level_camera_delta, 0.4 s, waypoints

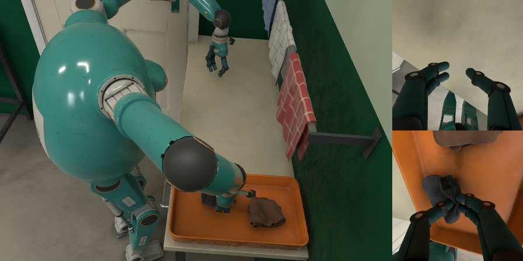R 121 919 568, 0 96 28, -6 28 -96, 0, tips 0 -15 144, 12 2 145, -12 3 146. L 125 860 1174, 1 100 -1, 60 -1 -80, 31, tips 0 24 145, 12 -23 146, -12 -24 147. Base. Camera 1760, 3 72 69, 100 -4 0

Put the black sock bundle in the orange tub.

R497522475498500500499t500520490i500486493m500485492 L500500500500499500501t500501500i500500500m500500500 B500500500
